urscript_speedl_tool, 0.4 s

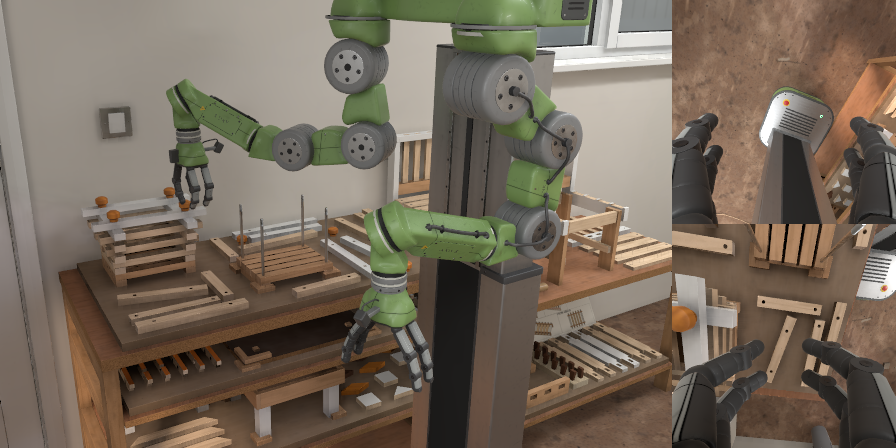R -353 498 1621, 2 100 1, 64 -1 -77, 37, tips 18 -27 147, 18 26 147, -18 26 147, -18 -26 147. L 92 618 1034, 0 100 0, -78 0 62, 126, tips 18 74 147, 18 -74 147, -18 -74 147, -18 74 147. Base. Camera 770, 0 33 95, 100 -1 0

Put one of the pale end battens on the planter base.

speedl(in_tool([0.084, -0.077, 0.009, -0.01, 0.05, -0.64]), a=5) # right
rq_move(179) # right
set_thumb([0.000, 0.000, 0.000]) # right
set_index([0.000, 0.000, 0.000]) # right
set_middle([0.000, 0.000, 0.000]) # right
set_ring([0.000, 0.000, 0.000]) # right
speedl(in_tool([-0.001, 0.001, 0.000, 0.00, 0.00, 0.00]), a=5) # left
rq_move(0) # left
set_thumb([0.000, 0.000, 0.000]) # left
set_index([0.000, 0.000, 0.000]) # left
set_middle([0.000, 0.000, 0.000]) # left
set_ring([0.000, 0.000, 0.000]) # left
set_base([0.000, 0.000, 0.000])
